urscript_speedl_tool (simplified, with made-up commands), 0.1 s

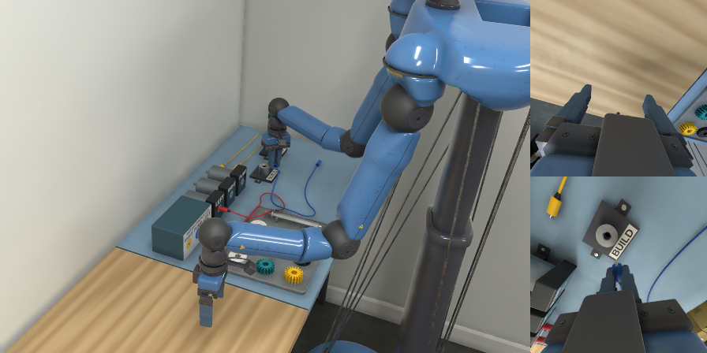R 107 1078 1877, 0 100 1, 92 -1 39, 15. L -60 1030 1068, 0 100 0, 20 0 98, 94. Base. Camera 2012, 4 52 85, 100 -7 0

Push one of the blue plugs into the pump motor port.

right: speedl(in_tool([-0.074, -0.082, 0.002, -0.07, -0.08, -0.75]), a=5)
right: rq_move(254)
left: speedl(in_tool([0.000, 0.000, 0.000, 0.00, 0.00, 0.00]), a=5)
left: rq_move(0)
set_base([0.000, 0.000, 0.00])
